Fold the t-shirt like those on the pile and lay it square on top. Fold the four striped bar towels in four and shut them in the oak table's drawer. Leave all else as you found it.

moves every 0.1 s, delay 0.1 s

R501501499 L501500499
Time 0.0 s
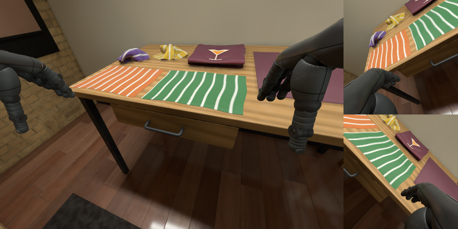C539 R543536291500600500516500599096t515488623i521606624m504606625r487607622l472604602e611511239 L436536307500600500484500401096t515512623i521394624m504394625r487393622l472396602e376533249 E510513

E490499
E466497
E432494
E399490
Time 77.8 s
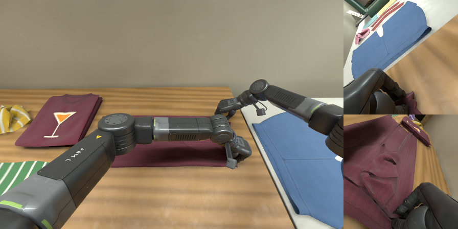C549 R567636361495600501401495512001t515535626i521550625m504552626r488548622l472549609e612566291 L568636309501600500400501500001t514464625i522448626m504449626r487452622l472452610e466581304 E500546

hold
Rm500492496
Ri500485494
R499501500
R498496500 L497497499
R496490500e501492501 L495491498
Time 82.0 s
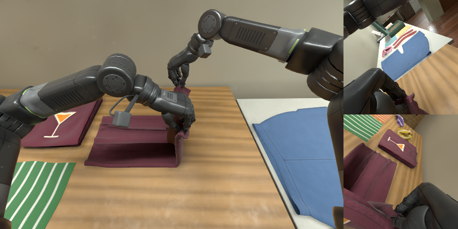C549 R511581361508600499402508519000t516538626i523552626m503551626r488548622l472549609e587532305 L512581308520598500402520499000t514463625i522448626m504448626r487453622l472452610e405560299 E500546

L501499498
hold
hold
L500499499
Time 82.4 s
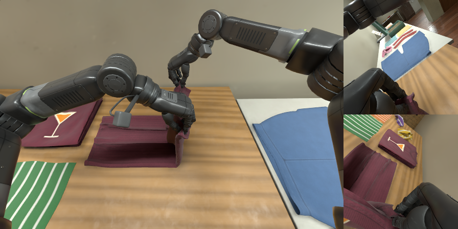C549 R512581361508600499402508519000t516538626i523552626m503551626r488548622l472549609e587532305 L512581308520598500402520499000t514463625i522448626m504448626r487453622l472452610e405560299 E500546

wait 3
B500506500
B500518500
R498499499 B501534500
B501545500
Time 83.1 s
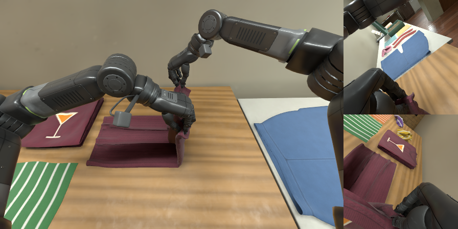C549 R511581361507600499402507519000t516538626i523552626m503551626r488548622l472549609e584532305 L511581308519598500402519499000t514463625i522448626m504448626r487453622l472452610e402560299 E500546

B501548501
B501542501
B501530500
B500514499
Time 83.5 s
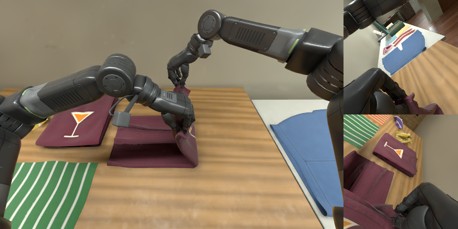C549 R513581361509600499402509519000t516538626i523552626m503551626r488548622l472549609e590532305 L513581308521598500402521499000t514463625i522448626m504448626r487453622l472452610e408560299 E500546

hold
hold
hold
hold
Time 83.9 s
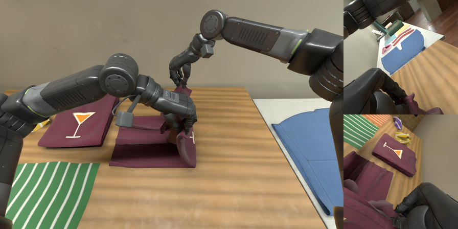C549 R512581361507600499402507519000t516538626i523552626m503551626r488548622l472549609e586532305 L512581308519598500402519499000t514463625i522448626m504448626r487453622l472452610e404560299 E500546

hold
hold
hold
hold
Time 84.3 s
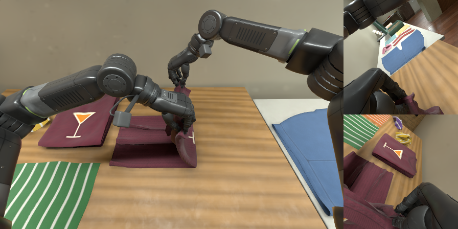C549 R512581361508600499402508519000t516538626i523552626m503551626r488548622l472549609e587532305 L512581308520598500402520499000t514463625i522448626m504448626r487453622l472452610e406560299 E500546

hold
hold
R494502498 L494502499
R488506498 L489506499500500499500
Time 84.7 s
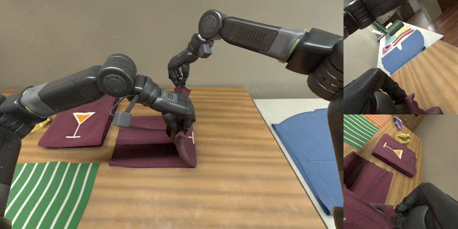C549 R511581361508600499402508519000t516538626i523552626m503551626r488548622l472549609e587532305 L511582308520598500402520499000t514463625i522448626m504448626r487453622l472452610e405561298 E500546

R482511497500501499500 L482510498500500498500
R479513497 L478513498500500497500
R477514497500501499500 L476514498500500497500
R477515498499501499500 L477515498500501497500
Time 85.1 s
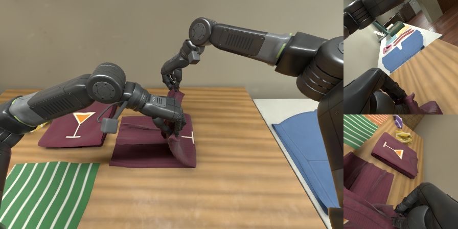C549 R503587360509600498402509520000t516538626i523552626m503551626r488548622l472549609e581534308 L503587308523597500403523499000t514463625i522448626m504448626r487453622l472452610e396565291 E500546

R478515499 L478516499500501497500
R478516499500501499500e480506505 L478517499500500497500
R479516499e479504505 L478517499500500498500
R479517498 L479517499500500498500
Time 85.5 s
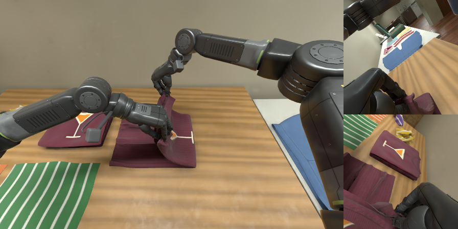C549 R495593360511599497403511521000t516538626i523552626m503551626r488548622l472549609e573537310 L495593308527596500404527500000t514463624i522447626m504448626r487453622l472452610e388569282 E500546

R479517499500501500500 L479518499500500498500
R480518499 L479518499500500497500
R480517500501501499500 L479518499500500497500
R480518499501501499500 L480518499500500498500
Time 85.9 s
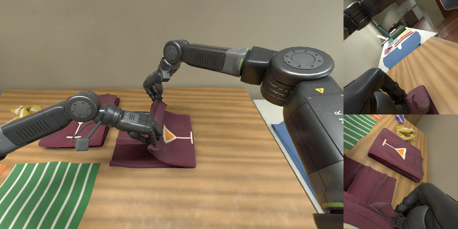C549 R486601360511599497403512522000t516538626i523552626m503551626r488548622l472549609e566541311 L486601308531595500405531500000t514463624i522447626m504448626r487453622l472452610e382572272 E500546

R480517499 L480518499500500498500
R481518499500501500500 L480518499500500498500
R481518499500502500500 L480518499500500498500
R481518499 L481518499500500498500
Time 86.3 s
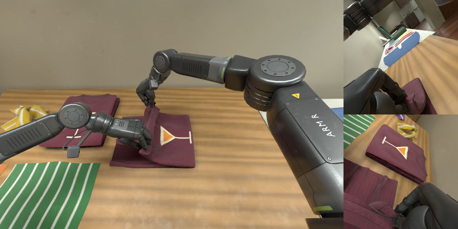C549 R478609360512599497404512524000t516538626i523552626m503551626r488548622l472549609e557546312 L478609308534594500406534500000t514463624i522447626m504448626r487453622l472452610e378573264 E500546

R480518499500501499500 L480519499500500497500
R481518499 L481519499500500497500
R480518499500501499500e475521496 L480519499500500497500
R481518499e476524496 L480518499500500497500
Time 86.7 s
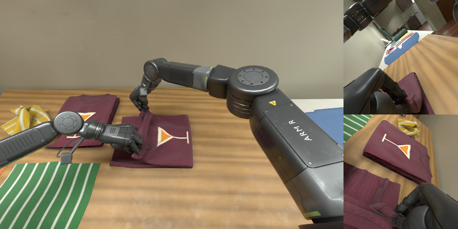C549 R470617360513599496404514525000t516538626i523552626m503551626r488548622l472549609e548552311 L470617308538592500408538500000t514463624i522447626m504448626r487453622l472452610e376574257 E500546

R481518499500502500500e474524494 L480519499500500497500e495499487
R481517499501502499500e472520491 L481518499500500496500e495498489
R483516499501502499500 L482517499500500496500
R485515499500502499500 L485515498500500496500
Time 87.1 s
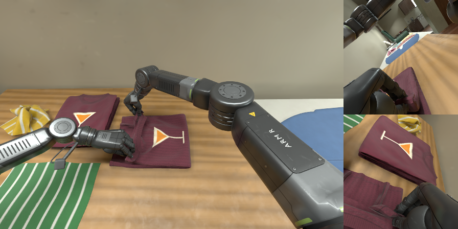C549 R462624360514599496405515528000t516538626i523552626m503551626r488548622l472549609e537560308 L462624308543590500410543500000t514463624i522447626m504448626r487453622l472452610e374574252 E500546

R489510500 L488511499500500496500
R492507499 L492507499
R497503499 L497503499500500499500
hold
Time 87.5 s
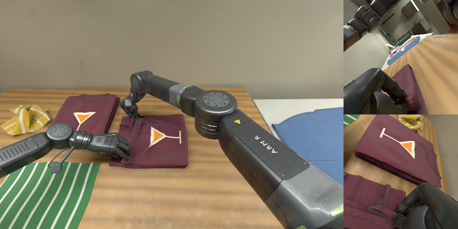C549 R458628360515599495405516529000t516538626i523552626m503551626r488548622l472549609e531563305 L458628308547588500412547500000t514463624i522447626m504448626r487453622l472452610e374574250 E500546

L501499499
hold
hold
hold
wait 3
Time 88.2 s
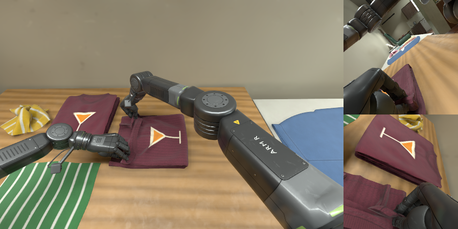C549 R458628360515599495405515529000t516538626i523552626m503551626r488548622l472549609e531563305 L458628308547588500412547500000t514463624i522447626m504448626r487453622l472452610e374574250 E500546

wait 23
R500500499 L500500499
R498501499500500501500 L498502499
R497503499501500502500 L497503499
R498502499501500502500 L497502499
R500501499 L498501499
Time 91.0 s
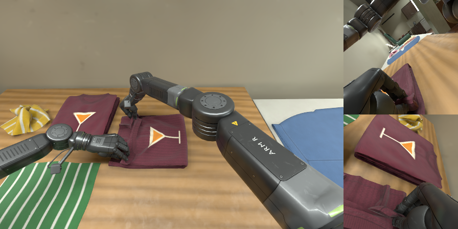C549 R457629360513599496405514529000t516538626i523552626m503551626r488548622l472549609e530564305 L457629308547588500412547500000t514463624i522447626m504448626r487453622l472452610e374575250 E500546

hold
hold
L501499499
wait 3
L502499499
hold
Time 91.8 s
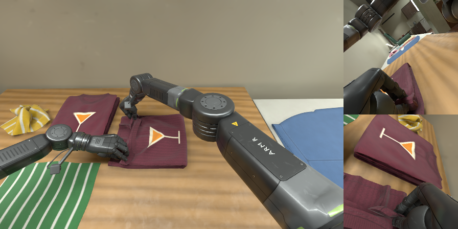C549 R457629360513599496405513529000t516538626i523552626m503551626r488548622l472549609e530564305 L457629308547588500412547500000t514463624i522447626m504448626r487453622l472452610e374575250 E500546

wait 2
Ri497486494l500501500 Ll500499500
Rt501515494i498496498m501502499r499508502l497508502 Lt502488496i499505498m500498499r499492502l498492502
Rt500489500i500520503m500516501r498527502l498520503 Lt501512501i499483502m500485501r499473502l497476503
Rt500468500i500534500m500534501r498537501l499536500 Lt501530500i500466499m500467500r500460501l500464500
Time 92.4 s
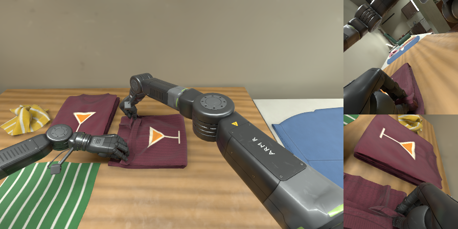C549 R457629360513599496405513529000t515539625i521554627m504554626r487551623l470553611e530564305 L457629308547588500412547500001t514462624i522446627m504446626r487449623l471447611e374575250 E500546

R501499499t500463499i500534498m500529499r500533498l502530499 Lt500535500i499469499m500471500r501471499l502468498
Ri499521497m501518499r502519497l502519497 Lt500525499i499482498m500482499r502487498
Rt499489498m501510498r502508498l502511497 Lt500510499i499491499m500490499r501493498l502491497
Rt499497500m500506500
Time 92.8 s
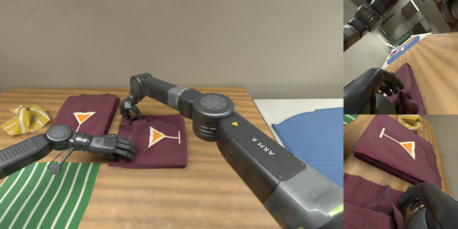C549 R457629360513599496405513529066t516505624i521588626m504584626r487588622l471586610e530564305 L457629308547588500412547500065t515495624i521415626m504416626r487416623l472413610e374575250 E500546

Rl501504499 Lr500495499
hold
hold
R501498499500500501500
R501498499501500502500
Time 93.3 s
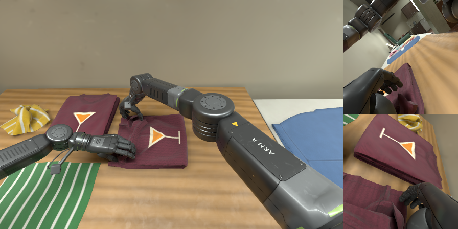C549 R457629360513599496405513529070t515504625i521589626m504589626r488590622l472591608e530564305 L457629308547588500412547500070t515496624i521411626m504411626r487410622l473412610e374575250 E500546

R501498499 L500498500
R500497499501500502500 L499497500
R498496499 L497496499500500501500
R498496499500501502500 L496496499500500502500
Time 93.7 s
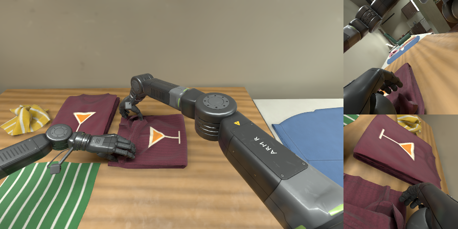C549 R456629360510599497405511529070t515504625i521589626m504589626r488590622l472591608e532564305 L457629308547588500412547500070t515496624i521411626m504411626r487410622l473412610e373574250 E500546

R498496498 L496495499
R498495498501500502500 L496495499500500502500
R497494499501500502500 L495494499500500502500
R497494499501500502500 L495494500501500503500
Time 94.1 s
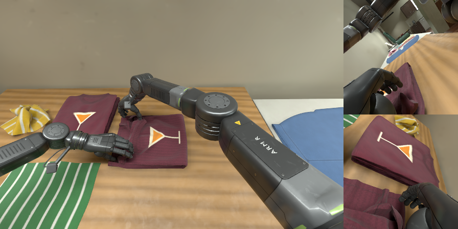C549 R455627360508600498405508529070t515504625i521589626m504589626r488590622l472591608e533564306 L454628308544590500410544499070t515496624i521411626m504411626r487410622l473412610e373572249 E500546

R496492499500500502500 L494493500501500503500
R496490498 L495491499500500504500
R497487499501500502500 L496487499500500505500
R499484498 L498483499500500507500
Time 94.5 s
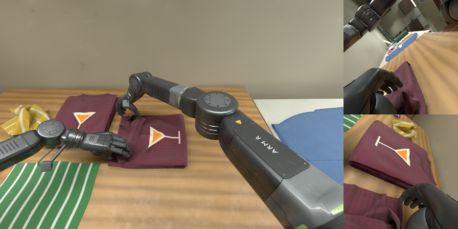C549 R453625360506600498405506529070t515504625i521589626m504589626r488590622l472591608e532563306 L452625308540592500408540500070t515496624i521411626m504411626r487410622l473412610e372569248 E500546

R502479499501500502500 L501478499500500510500
R503475498 L505475499500500512500
R505474499500500502500e511484505 L509473499500500512500
R507475499500500502500 L511474499500500511500
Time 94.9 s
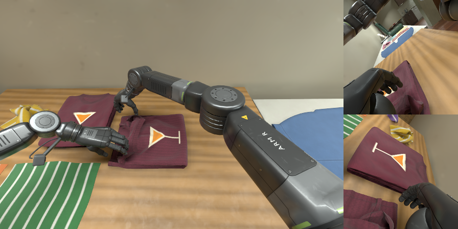C549 R453617360504600499405504529070t515504625i521589626m504589626r488590622l472591608e537558308 L452617308527596500404527500070t515496624i521411626m504411626r487410622l473412610e371566250 E500546

R506483499 L509482499500500507500
hold
R501498498
hold
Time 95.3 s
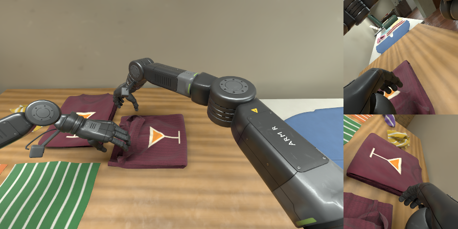C549 R454611360502600499404502530070t515504625i521589626m504589626r488590622l472591608e539555309 L454611308519598500402519500070t515496624i521411626m504411626r487410622l473412610e372565252 E500546

hold
hold
L502499499500500501500
R502499499
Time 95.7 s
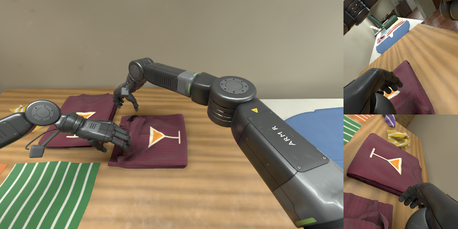C549 R455611360502600499404502529070t515504625i521589626m504589626r488590622l472591608e539555309 L454611308519598500402519500070t515496624i521411626m504411626r487410622l473412610e372565252 E500546

R502499500 L501499499
hold
R501498499
hold
